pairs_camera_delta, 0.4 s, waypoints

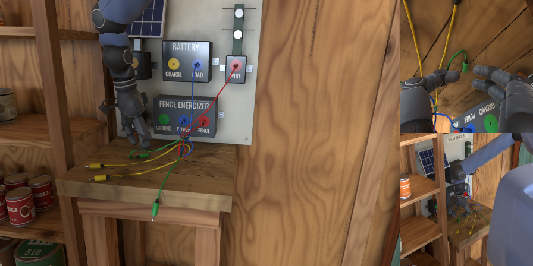R -178 34 831, 14 88 45, -49 -33 81, 24, tips 0 -24 158, 15 22 160, -15 22 160. Camera 1093, 2 -96 -29

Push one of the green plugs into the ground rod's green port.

position x=-3 y=+21 z=+5 rotation rx=-1.2 ry=+0.2 rz=+0.1 grip=+1 thumb thumb_x=+0 thumb_y=+0 thumb_z=+0 index index_x=+0 index_y=+1 index_z=+0 middle middle_x=+0 middle_y=+0 middle_z=+0
